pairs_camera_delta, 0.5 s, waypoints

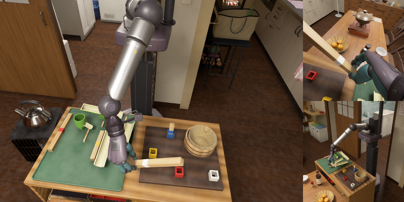R -67 232 739, 40 62 68, -18 78 -60, 16, tips 15 30 124, 23 61 126, 4 61 125, -10 42 56, -22 42 51. Base. Camera 853, 4 -71 -70

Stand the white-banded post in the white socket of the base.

position x=+218 y=-3 z=-3 rotation rx=-1.4 ry=+22.1 rz=-19.0 grip=-15 thumb thumb_x=+3 thumb_y=+33 thumb_z=-14 index index_x=-2 index_y=-17 index_z=-7 middle middle_x=+0 middle_y=-15 middle_z=-7 ring ring_x=+0 ring_y=-1 ring_z=+1 little little_x=+0 little_y=+0 little_z=+0 | base forward=+0 left=+0 turn_left=+0.0
